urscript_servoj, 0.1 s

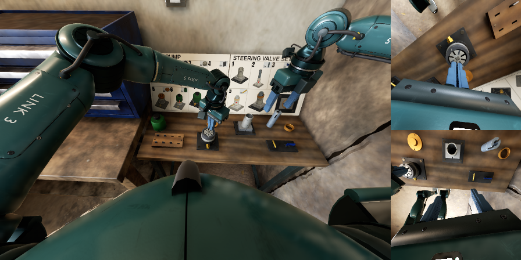R joints 118 61 -112 107 -76 89 -148, 430 -295 244, -1 1 -100, 21 -98 -1, 70. L joints 101 -10 -121 66 -64 65 18, 471 -90 103, 0 0 -100, 76 65 -1, 2. Torso joints 428. Base. Head -3 51. Camera 105 -4 530, 63 -3 -78, -5 -100 0
servoj([2.0569, 1.0618, -1.9542, 1.8747, -1.3239, 1.5456, -2.5892]) # right
rq_move(93) # right
servoj([1.7579, -0.1721, -2.1191, 1.1544, -1.1249, 1.1359, 0.3075]) # left
rq_move(251) # left
set_torso([0.428])
set_base([0.000, 0.000, 0.0000])
set_head([-0.0459, 0.8867])

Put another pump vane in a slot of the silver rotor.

servoj([1.7520, -0.1748, -2.1200, 1.1435, -1.1255, 1.1374, 0.3015]) # left
rq_move(255) # left
